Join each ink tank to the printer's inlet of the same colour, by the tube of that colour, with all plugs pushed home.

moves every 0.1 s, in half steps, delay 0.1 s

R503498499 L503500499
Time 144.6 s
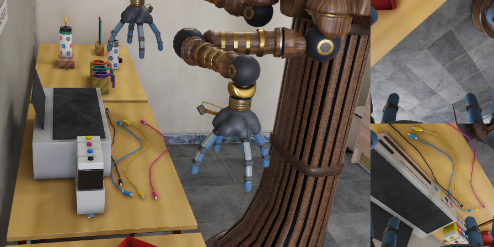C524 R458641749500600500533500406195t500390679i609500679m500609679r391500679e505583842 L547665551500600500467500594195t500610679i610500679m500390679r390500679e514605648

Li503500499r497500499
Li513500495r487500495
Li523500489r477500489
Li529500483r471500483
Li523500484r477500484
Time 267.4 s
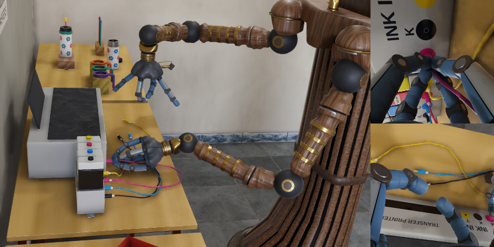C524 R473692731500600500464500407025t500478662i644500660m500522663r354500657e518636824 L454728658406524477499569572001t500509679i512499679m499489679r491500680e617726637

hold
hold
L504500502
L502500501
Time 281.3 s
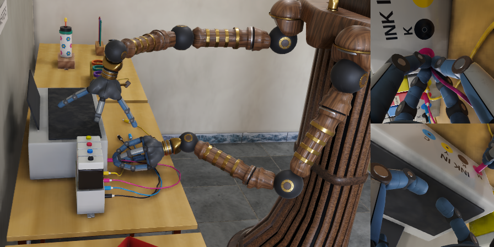C524 R431696680477597499506500400025t500477663i646500658m500523663r354500658e508630767 L454728660406524477500569573002t500510680i513499679m500488680r491500680e617726638

R512498535500518500500 L511498501t500541501i546501502m500460500r455500500
R515498550500524500500 L510492503t500534498i534500499m500470499
R518498563498532499500 L512494504t500522496i521500498m500476498r474500498
R519500570499536497500 L514498507t500518497r487501499
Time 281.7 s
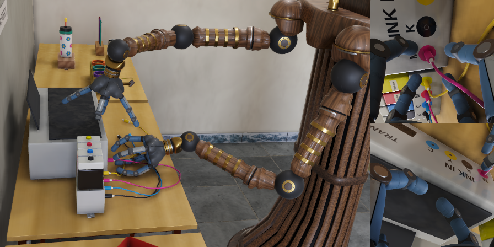C524 R434695691477597503486499401025t500477663i646500658m500523663r354500658e507631776 L456726660406525477500568573078t500549679i553500679m500451679r450499679e618727638

R517502573501536498500e500504545 L521490508t500514498m500492500r491501500
R518502572501538498500e504502549 L527478509t500511498r493502500
R520498571499538497500e506504550 L538460510499502502500
R522496572499536497500 L546448512499506502500t500497501r500500499
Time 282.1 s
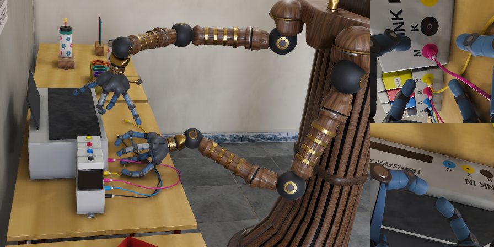C524 R437696705479598508461499408025t500477663i646500658m500523663r354500658e508631790 L460723662406525477501568573100t500563677i556500679m500444679r442500679e622729639

R521498573501536498500 L553456520499512502500t500493502r502500500
R519500573501538498500 L559468525500520500500
R517500569501538498500e509504540 L562480529499528497500
R518500567501536498500 L561488531499532497500e568526552
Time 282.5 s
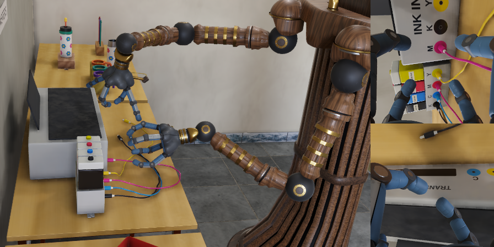C524 R441696722483598512436499423025t500477663i646500658m500523663r354500658e510633802 L472715667404525489510569572094t500558679i557500679m500444679r443500679e635733644

R517500564501534498500 L560490532500532500500e567524581
R517502564501532498500 L559490534500532500500e557516582
R518512563501532498500 L560492532500530500500e546508586
R516526562500532500500 L562492533501530498500e539502591
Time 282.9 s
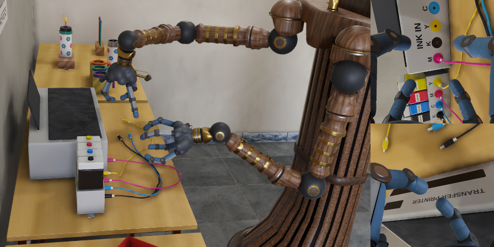C524 R445697739488598517416499445025t500477663i646500658m500523663r354500658e513635812 L487712676405526515529569566094t500557679i557500679m500444679r443500679e649737664

R516540562500534500500 L568490539501532498500e533496586
R518554567499536497500 L580486545501534498500e536492581
R519564570499536497500 L582490550501532498500e533492559
R519568570500536500500 L573492546501528498500e525496535
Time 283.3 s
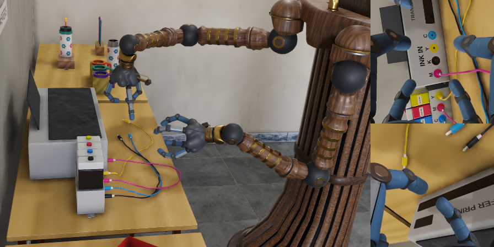C524 R448708752493598518406499467025t500477663i646500658m500523663r354500658e518643822 L501710685410527534543568559094t500557679i557500679m500444679r443500679e658736683

R518568563500532500500 L559494534501524498500e515498519
R513566549500526500500 L540496522501518498500
R510560534500518500500 L525498513499510497500
R507554517500508500500
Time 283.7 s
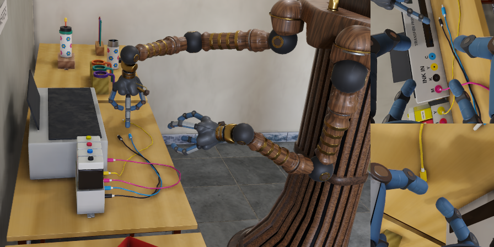C524 R451723765497598519401499489025t500477663i646500658m500523663r354500658e524653829 L512709693416527547551568552094t500557679i557500679m500444679r443500679e661735688

R504544506502504501500 L503500499500502500500
R504532500 L503500499
R511520501
R520508505e506504510
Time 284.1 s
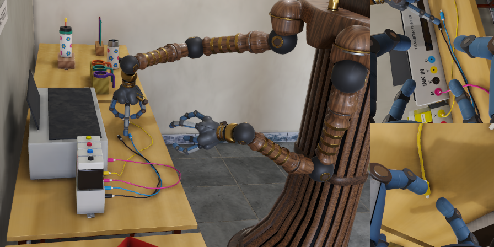C524 R452733767498598519400500492025t500477663i646500658m500523663r354500658e525658829 L513709693417528548552568551094t500557679i557500679m500444679r443500679e661735687

R530500506e510500516
R537498507e514504521
R537494507
R527486505
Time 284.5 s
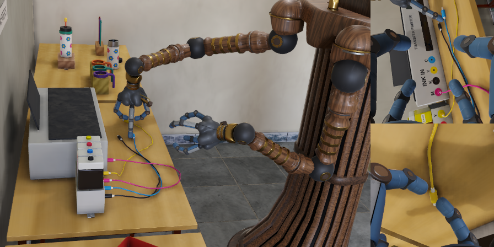C524 R458733769497598519400499492025t500477663i646500658m500523663r354500658e529658834 L513709693417528548552568551094t500557679i557500679m500444679r443500679e661735688

R514476498499498497500
R503468486497492496500
R494466468496486498500
R487472446495478497500
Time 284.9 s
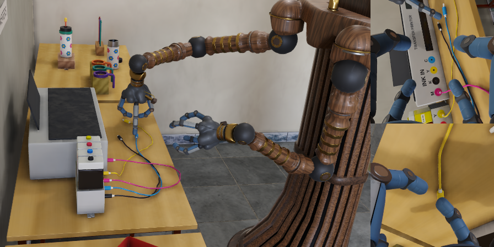C524 R459727766498598517401500486025t500477663i646500658m500523663r354500658e528656834 L513709693417528548552568551094t500557679i557500679m500444679r443500679e661735687

R481482430491472496500e471488456
R478488419488468496500e468490448
R476490414488466496500e470492444
R476492414488464496500e472494441
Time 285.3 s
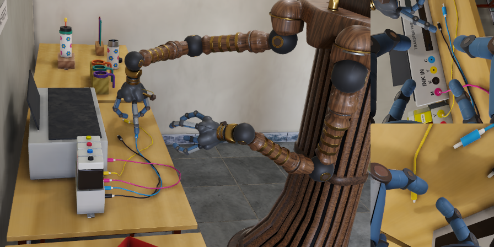C524 R454724748498600509407502463025t500477663i646500658m500523663r354500658e521653823 L513709693417528548552568551094t500557679i557500679m500444679r443500679e661735687

R476492419490466497500e475494443 L503498499
R481492427490470497500
R485494441491476500500
R491496460493484501500
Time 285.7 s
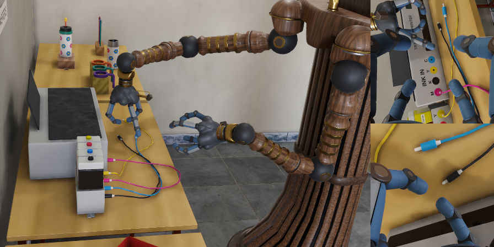C524 R449723732500600502419501442025t500477663i646500658m500523663r354500658e516652811 L513709693417528548552568551094t500557679i557500679m500444679r443500679e661735687

R496496476496490500500
hold
hold
hold
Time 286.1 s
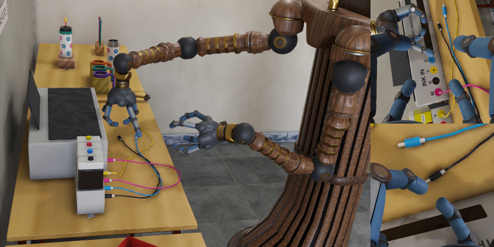C524 R448723729500600500421500438025t500477663i646500658m500523663r354500658e515653809 L513709693417528548552568551094t500557679i557500679m500444679r443500679e661735687

R501508498 Lt500499500i498500500m500502500r502500500
R501522498 Lt500493500i492500500m500508500r507500500
R501540498 Lt500488500i487500500m500512500r512500500
R501554498500498500500e502520487 Lt500488500i488500500m500512500r512500500
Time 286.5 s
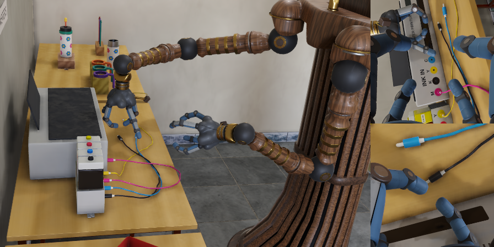C524 R448729729500600500421500438025t500477663i646500658m500523663r354500658e516655808 L513709693417528548552568551081t500551679i550500679m500450679r449500679e661735687

R501554498 Lt500497500i494500499m500505499r506500499
R503546499 Lt500489496i483500494m500518494r517500494
R503530499 Lt500498500i497500499m500503499r503500499
R503514499 Lt500490497i487500496m500513496r513500496
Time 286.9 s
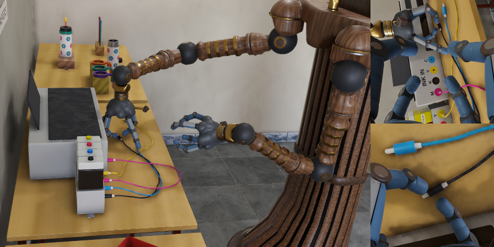C524 R448739729500600500422500438025t500477663i646500658m500523663r354500658e517660807 L513709693417528548552568551059t500541677i538500676m500462676r462500676e661735687

Lt500503502i507500503m500493503r494500503
R503500499
hold
hold
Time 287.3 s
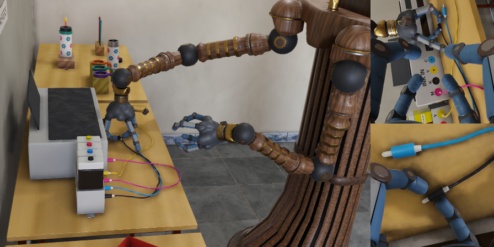C524 R448740729500600499422500438025t500477663i646500657m500523663r354500658e517660807 L513709693417528548552568551064t500542678i542500679m500459678r458500678e661735687

Rt500502500m500497500
Rt500505500m500495500
hold
Rt500505500m500495500
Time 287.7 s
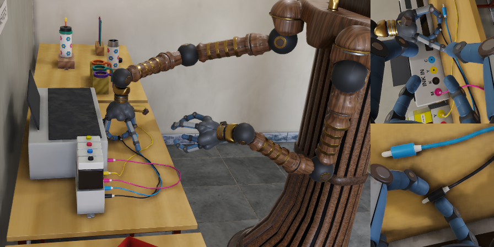C524 R448740729500600499422500438017t500482663i646500657m500518663r354500658e517660807 L513709693417528548552568551065t500543679i543500679m500458679r458500679e661735687

Rt500505500m500495500
Rt500505500m500495500
Rt500502500m500498500
Rt500502499i498500502m500496498r501500501
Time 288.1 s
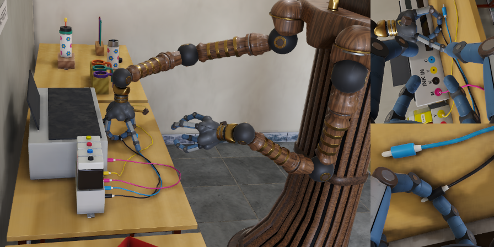C524 R448740729500600499422500438010t500485663i646500657m500516664r354500658e517660807 L513709693417528548552568551065t500543679i543500679m500458679r458500679e661735687

Rt500504497i493500506m500493495r506500505
Rt500506496m500490494r508500506
Ri493500506r508500506
R503498499i492500506r508500506
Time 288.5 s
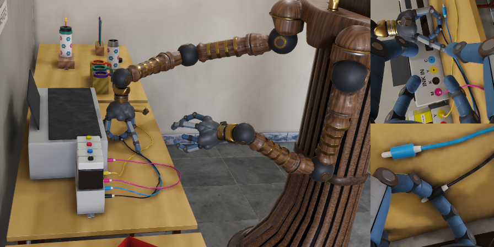C524 R448740729501600499422500438008t500486663i645500658m500514663r361500663e517660807 L513709693417528548552568551065t500543679i543500679m500458679r458500679e661735687

R503494499r508500506
R502486501i492500506r508500505
R503476499i492500506r508500505
R509464496502498501500i492500506r508500505
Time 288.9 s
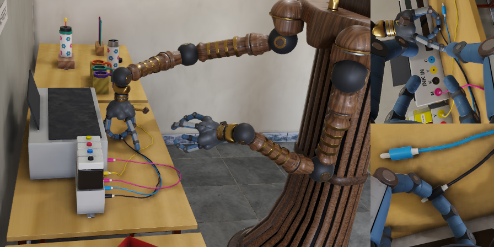C524 R448736728500600500422500437008t500486663i637500665m500514663r370500669e517659807 L513709693417528548552568551065t500543679i543500679m500458679r458500679e661735687

R518456491502494501500i492500505r508500505
R536456482502486501500i492500505r508500504e496480507
R553460475500478500500i492500505r508500504e497482510
R565466468500472500500i492500505r507500504e500490509
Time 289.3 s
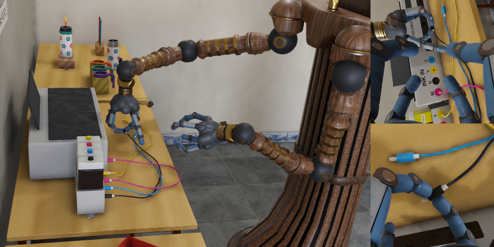C524 R457727724499600500431499428008t500486663i627500671m500514663r380500674e516655810 L513709693417528548552568551065t500543679i543500679m500458679r458500679e661735687

R573472463500470500500i492500504r505500503e500494504
R570476464501472498500i492500504r504500502e498494499
R562480471501476498500i493500504
R544486480501482498500
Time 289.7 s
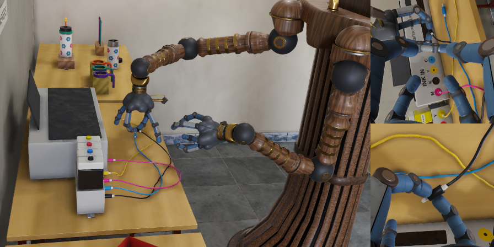C524 R471723717499600500447500415008t500486663i619500675m500514663r384500677e516654811 L513709693417528548552568551065t500543679i543500679m500458679r458500679e661735687

R527492487499488497500
R513496493
R505498498
hold
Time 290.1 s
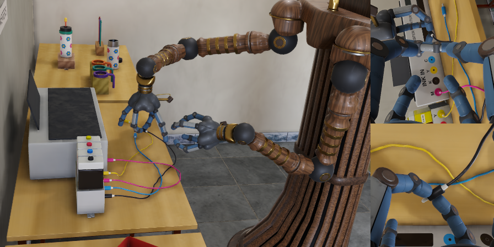C524 R473722716500600500450500414008t500486663i617500677m500514663r385500677e516654811 L513709693417528548552568551065t500543679i543500679m500458679r458500679e661735687

hold
L487504507t500498500i497500500m500502500r502500500
L470512516t500496500i495500500m500505500r504500500
L448520528t500496500
L430524536t500496500i495500500m500505500r504500500
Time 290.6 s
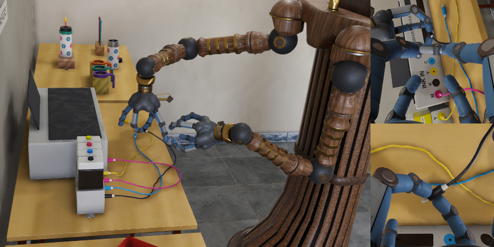C524 R473722716500600500450500414008t500486663i617500677m500514663r385500677e516654811 L505711697417528548553568551058t500539679i539500679m500461679r460500679e657737680

L429524538t500496500i495500500m500505500r504500500
L437522536t500496500i495500500m500505500r504500500
L442520536t500496500i495500500m500505500r505500500
L442520536t500496500i495500500m500505500r505500500
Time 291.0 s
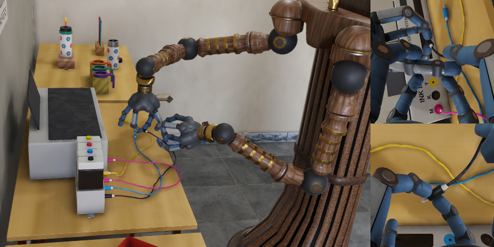C524 R473722716500600500450500414008t500486663i617500677m500514663r385500677e516654811 L490717705417528548553568551048t500534679i533500679m500466679r465500679e644737656

L444516535t500496500i495500500m500505500r505500500
L461510525t500496500i495500500m500505500r505500500e449484463
L481504515t500496500i495500500m500505500r505500500e473490491
L495500506t500496500i495500500m500505500r505500500e487496498
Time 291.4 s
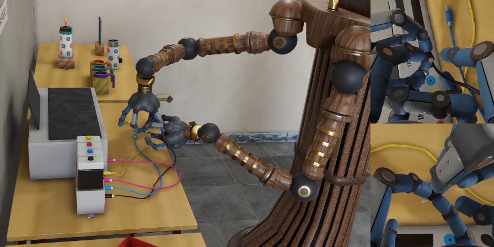C524 R473722716500600500450500414008t500486663i617500677m500514663r385500677e516654811 L481720711417528548553568551039t500530679i528500679m500471679r470500679e633733646

Lt500496500i494500500m500505500r505500500
L503500499t500496500i494500500m500505500r505500500
L500500500t500496500i494500500m500505500r505500500
Lt500496501i494500500m500506500r505500500
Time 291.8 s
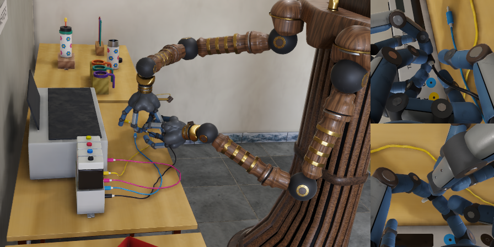C524 R473722716500600500450500414008t500486663i617500677m500514663r385500677e516654811 L480720711417528548552568551028t500525679i522500679m500477679r476500679e633733647

Lt500496501i494500500m500506500r505500500
Lt500495500i494500500m500506500r505500500
L502498501t500494499i494500499m500506499r506500499
Lt500494499i493500499m500506499r506500499
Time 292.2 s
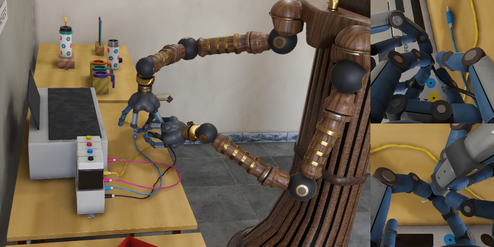C524 R473722716500600500450500414008t500486663i617500677m500514663r385500677e516654811 L480720711417528548552568551016t500520679i516500680m500483679r481500679e633733646

Lt500495500i499500499m500506500r505500500
Lt500495500m500505500r504500500
Lt500495500m500506500r505500500
Lt500495500m500501499r506500500
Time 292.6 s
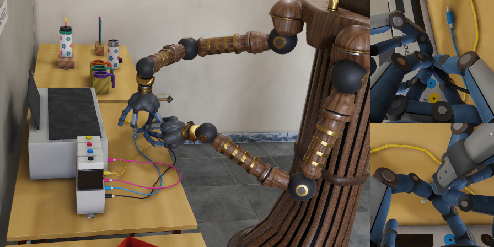C524 R473722716500600500450500414008t500486663i617500677m499514663r385500677e516654811 L480720712417528548552568551004t500513679i515500679m500489680r486500679e633733646

Lt500500499r504500500
Rt500504497i499500500m500493495 Lt500494496i492500496m500510494r509500495
Rt500501499m500498498 Lt500492496i488500495m500514494r511500493
R501498498t500499500i501500500m500501500 Lt500491496i488500494m500515493r512500493
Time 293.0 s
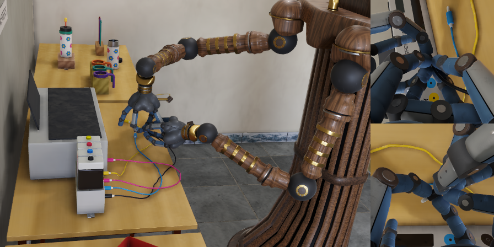C524 R473722716500600500450500414009t500486663i616500677m499514663r385500677e516654811 L480720712417528548552568551002t500512679i513500679m500490679r489500680e633733646

R497496501t500499500i501500500m500501500 Lt500491495i488500493m500515492r513500492
R491492504t500498500m500502500 Lt500490495i487499493m500516491r514500492
R483484512t500498499m500502499
R476472517t500493500i514500492m500508500r486500493
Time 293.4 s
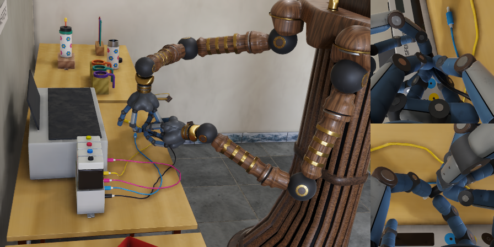C524 R470721718500600500450500414013t500483663i617500677m499516663r385500677e516653812 L480720712417528548552568551001t500512680i510500677m500491680r489500679e633733646

R469452518i517500490m500507500r483500491
R468434520i517500490r483500490e491460500
R474424525502498501500i516500489r484500489e494454508
R486422533502496501500i513500490r486500490e498456517 L502498496
